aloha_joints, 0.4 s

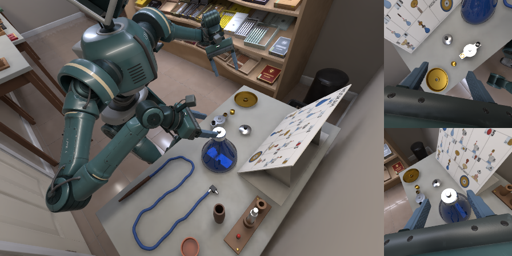R joints 41 63 -32 135 -111 65 18, 436 -161 260, 56 52 -64, 68 -74 -1, 76. L joints 47 48 -30 133 -110 99 -19, 412 170 246, 41 -31 -86, -91 -22 -35, 79. Torso joints 326. Base. Camera 575 -519 722, -31 55 -77, 93 36 -11
[0.823, 0.838, -0.516, 2.320, -1.928, 1.726, -0.328, 0.72, 0.711, 1.091, -0.551, 2.352, -1.936, 1.129, 0.311, 0.69, 0.326, 0.000, 0.000, 0.000]

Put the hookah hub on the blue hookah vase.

[0.991, 0.684, -0.956, 2.164, -2.035, 1.773, -0.277, 0.72, 0.200, 1.255, -0.395, 2.231, -1.483, 0.443, -0.471, 0.69, 0.327, 0.000, 0.000, 0.000]
